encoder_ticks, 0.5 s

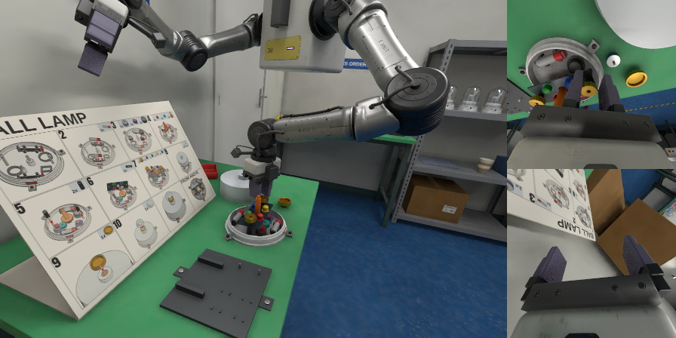R joints 67 -12 -49 55 49 -69 41, 662 185 403, 35 55 -76, -24 84 50, 94. L joints 21 55 -67 117 41 -74 160, 307 267 72, 0 0 -100, -99 -17 0, 28. Torso joints 560. Base. Camera 655 778 380, -50 -79 -36, -86 51 7
2812,1916,1493,2677,2600,1262,2520,94,2290,2678,1283,3378,2515,1202,3870,28,560,0,0,2048

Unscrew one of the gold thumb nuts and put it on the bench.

2814,1916,1494,2673,2601,1263,2517,94,2286,2712,1300,3367,2540,1229,3834,28,560,0,0,2048
